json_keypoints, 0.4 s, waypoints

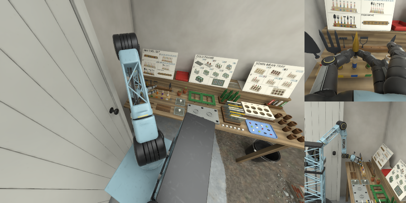R 418 -606 140, 14 -95 -27, -99 -14 -1, 2, tips 0 -13 175, 30 98 175, 0 11 178, -30 99 174. Base. Head -63 49. Camera -25 134 873, 30 -59 -75, -89 -45 0
{"arm": {"points": [402.1, -491.3, 171.8, 429.0, -604.4, 140.0, 407.7, -607.3, 139.7], "thumb": [0.0, -13.3, 175.3], "index": [30.3, 98.1, 174.7], "middle": [0.0, 11.5, 177.7], "ring": [-30.3, 98.8, 174.1]}, "base": [0.0, 0.0, 0.000], "head": [-1.100, 0.851]}

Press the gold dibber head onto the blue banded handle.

{"arm": {"points": [402.2, -491.5, 168.8, 428.4, -604.6, 136.7, 408.6, -607.3, 136.5], "thumb": [0.0, -3.8, 171.8], "index": [30.3, 95.4, 176.2], "middle": [0.0, -4.7, 170.5], "ring": [-30.3, 94.8, 176.1]}, "head": [-1.098, 0.851]}
